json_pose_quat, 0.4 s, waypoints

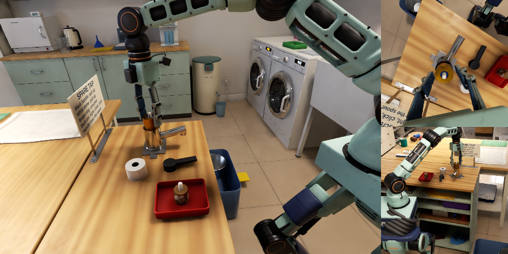R 545 -357 904, -1 1 -100, -54 84 1, 65. Base. Camera 563 258 1206, -21 -84 -50, -96 27 -4
{"arm": {"position": [0.545, -0.357, 0.904], "rotation": [0.002, 0.279, -0.960, -0.004], "gripper": 0.065}, "base": [0.000, 0.000, 0.000]}

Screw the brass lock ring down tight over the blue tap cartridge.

{"arm": {"position": [0.546, -0.357, 0.904], "rotation": [-0.004, 0.650, -0.760, -0.005]}}
